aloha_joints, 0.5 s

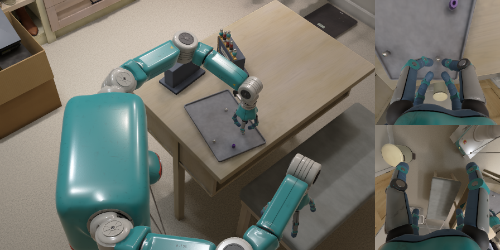R joints 97 46 -71 76 -78 99 142, 528 -178 302, 0 0 -100, 0 100 0, 126, tips 0 -73 123, 72 0 123, 0 72 123, -72 0 123. L joints 66 60 -73 87 -95 77 107, 505 326 61, 0 -1 -100, 40 92 -1, 27, tips 0 20 123, 20 0 123, 0 -20 123, -20 0 123. Torso joints 450. Base. Camera 173 -791 1514, 6 61 -79, 100 -8 1
[1.157, 1.045, -1.279, 1.524, -1.653, 1.337, 1.872, 0.22, 0.000, 0.020, 0.123, 0.020, 0.000, 0.123, 0.000, -0.020, 0.123, -0.020, 0.000, 0.123, 1.702, 0.806, -1.246, 1.334, -1.364, 1.729, 2.477, 1.00, 0.000, -0.073, 0.123, 0.072, 0.000, 0.123, 0.000, 0.072, 0.123, -0.072, 0.000, 0.123, 0.450, 0.000, 0.000, 0.000]

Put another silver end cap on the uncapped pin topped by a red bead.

[1.129, 1.021, -1.289, 1.495, -1.676, 1.303, 1.863, 0.14, 0.000, 0.015, 0.121, 0.011, 0.000, 0.119, 0.000, -0.012, 0.120, -0.013, 0.000, 0.120, 1.701, 0.805, -1.246, 1.332, -1.365, 1.729, 2.476, 1.00, 0.000, -0.073, 0.123, 0.072, 0.000, 0.123, 0.000, 0.072, 0.123, -0.072, 0.000, 0.123, 0.450, 0.000, 0.000, 0.000]
